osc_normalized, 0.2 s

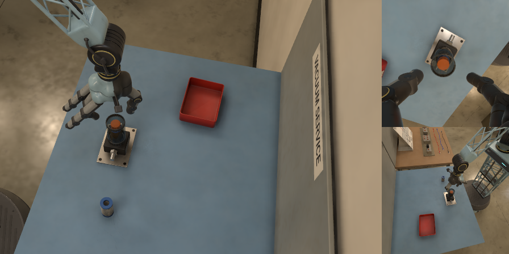R 659 100 1021, 0 0 -100, -99 -14 0, 78, tips 0 -52 176, 30 125 157, 0 49 178, -30 125 157. Camera 675 -633 2078, 16 52 -84, 98 -15 10

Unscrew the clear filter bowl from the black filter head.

[0.012, 0.000, -0.089, 0.000, 0.000, 0.000, -0.03, 0.000, 0.000, 0.000, 0.000, 0.000, 0.000, 0.000, 0.000, 0.000, 0.000, 0.000, 0.000]
